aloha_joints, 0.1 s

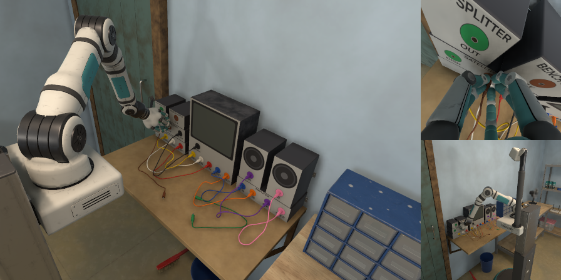R joints -40 56 97 71 -33 73, 654 334 134, 74 -5 -67, -27 -93 -23, 16, tips 0 -16 146, 15 -5 147, 9 13 147, -9 14 147, -16 -6 147. Torso joints 894. Base. Camera -96 -623 853, 63 55 -55, 69 -72 7
[-0.704, 0.976, 1.695, 1.247, -0.580, 1.273, 0.10, 0.000, -0.016, 0.146, 0.015, -0.005, 0.147, 0.009, 0.013, 0.147, -0.009, 0.014, 0.147, -0.016, -0.006, 0.147, 0.894, 0.000, 0.000, 0.000]

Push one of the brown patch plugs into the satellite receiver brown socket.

[-0.706, 0.980, 1.697, 1.222, -0.598, 1.299, 0.10, 0.000, -0.016, 0.146, 0.015, -0.005, 0.147, 0.009, 0.013, 0.147, -0.011, -0.013, 0.133, -0.001, 0.018, 0.132, 0.894, 0.000, 0.000, 0.000]
